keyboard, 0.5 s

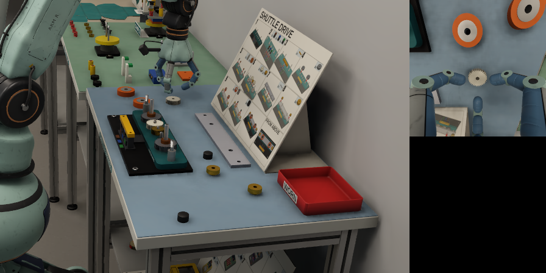R -42 600 1668, -1 100 -1, 24 1 97, 47, tips 0 -32 132, 27 16 132, -27 16 132. Base. Camera 639, 3 40 91, 100 -8 0

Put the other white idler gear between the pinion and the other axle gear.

> d2 f14 w1
